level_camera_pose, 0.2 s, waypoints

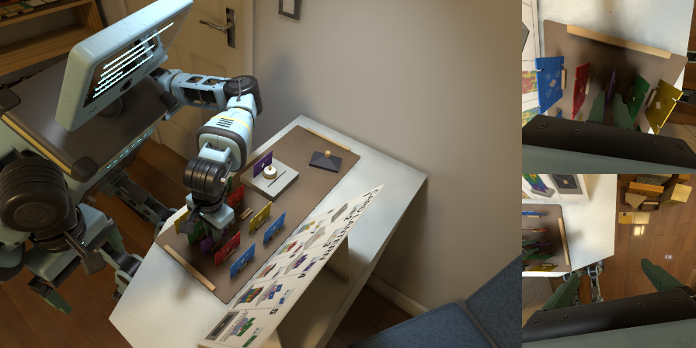R -273 525 265, 0 100 0, -43 0 -90, 110. L -102 701 465, 0 100 0, -77 0 64, 16. Base. Camera 757, 2 72 69, 100 -3 0
R432631316500600500457500410110 L474675366500600500423500564016 B500500500

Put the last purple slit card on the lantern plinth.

L474675366500600500423500563000 B499500500
